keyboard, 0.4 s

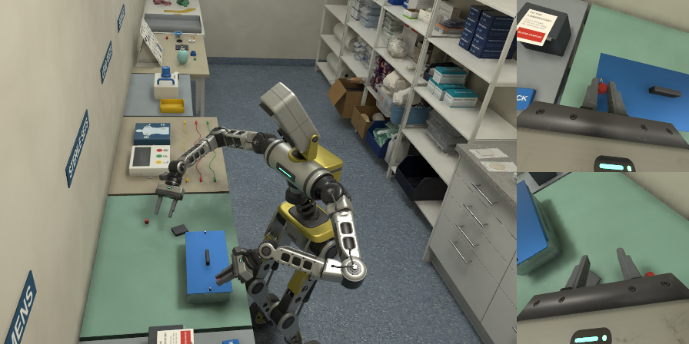R -303 1247 1576, -18 64 -75, -97 0 23, 50. L -41 1216 1185, -77 63 -11, -15 0 99, 17. Base. Camera 1348, 4 54 84, 100 -8 0

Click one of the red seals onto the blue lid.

R> a59 f34 w59 e6 L> x17
